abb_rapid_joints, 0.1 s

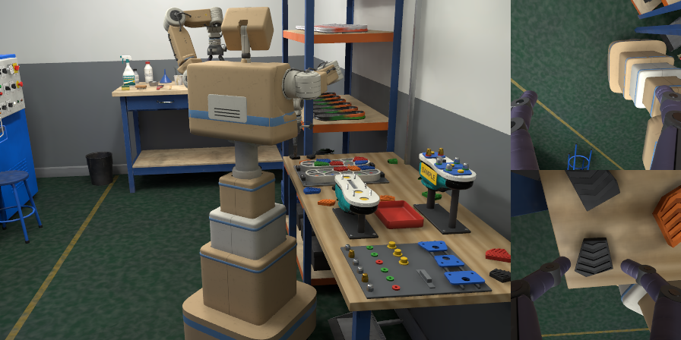R joints 97 -4 -113 92 -67 4 -24, 338 -45 34, 0 0 -100, -87 -50 0, 55, tips 0 -36 146, 0 36 146. L joints -4 146 30 109 -82 58 -138, 286 373 384, 0 0 -100, 0 -100 0, 126, tips 0 75 146, 0 -74 147. Torso joints 488. Base. Camera -1619 -1163 649, 79 54 -30, 56 -83 -2
T_ROB_R: MoveAbsJ [96.6,-4.1,-112.6,91.8,-66.6,4.2,-24.2], vmax, fine, tool0;
T_ROB_R: g_MoveTo 55.1;
T_ROB_R: Set_thumb [0.0,-36.1,146.0];
T_ROB_R: Set_index [0.0,35.6,146.4];
T_ROB_L: MoveAbsJ [-3.5,146.3,30.3,108.6,-82.2,58.3,-138.0], vmax, fine, tool0;
T_ROB_L: g_MoveTo 126.1;
T_ROB_L: Set_thumb [0.0,74.5,146.0];
T_ROB_L: Set_index [0.0,-74.1,146.5];
Set_torso [487.7];
Set_base [0.0,0.0,0.0];

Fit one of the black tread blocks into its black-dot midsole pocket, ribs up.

T_ROB_R: MoveAbsJ [96.3,-4.3,-112.8,91.5,-66.5,4.1,-24.3], vmax, fine, tool0;
T_ROB_R: g_MoveTo 52.4;
T_ROB_R: Set_thumb [0.0,-33.6,146.0];
T_ROB_R: Set_index [0.0,32.9,146.4];
